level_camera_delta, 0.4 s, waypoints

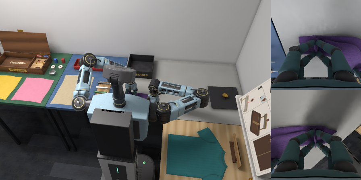R 90 1259 992, 0 100 0, 42 0 -91, 0, tips 18 -10 131, 19 6 131, -19 7 132, -19 -8 132. L -69 1259 1111, 1 100 0, 99 -1 -14, 0, tips 19 7 131, 19 -8 132, -19 -7 132, -19 8 132. Base. Camera 1279, -2 74 68, 100 3 0

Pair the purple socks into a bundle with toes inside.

R501484497500500500535t500483499i500522499m500519498r500481498 L492476501500500500535t500520500i500481500m500480499r500519499 B500500500
